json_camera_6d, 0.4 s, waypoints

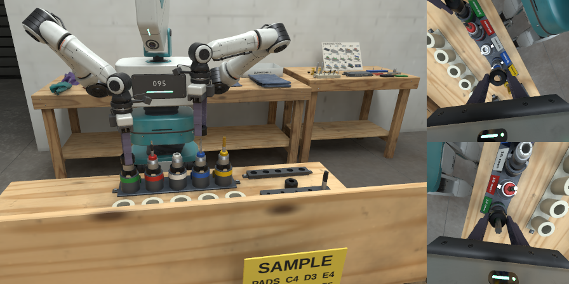R -297 54 1088, -1 92 39, 35 37 -86, 50. L -44 -43 1092, -1 92 39, 25 -38 89, 49. Base. Camera 611, 1 -92 -39
{"right": {"position": [-0.297, 0.054, 1.088], "rotation": [0.937, -0.128, 0.325, 0.349, 0.371, -0.861], "gripper": 0.050}, "left": {"position": [-0.044, -0.043, 1.092], "rotation": [-0.969, -0.105, 0.224, 0.248, -0.380, 0.891], "gripper": 0.049}, "base": [0.000, 0.000, 0.000]}

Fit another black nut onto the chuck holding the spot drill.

{"right": {"position": [-0.296, 0.054, 1.087], "rotation": [0.937, -0.127, 0.324, 0.348, 0.371, -0.861], "gripper": 0.060}, "left": {"position": [-0.045, -0.015, 1.102], "rotation": [-0.969, -0.105, 0.224, 0.248, -0.380, 0.891], "gripper": 0.039}, "base": [0.000, 0.000, 0.000]}
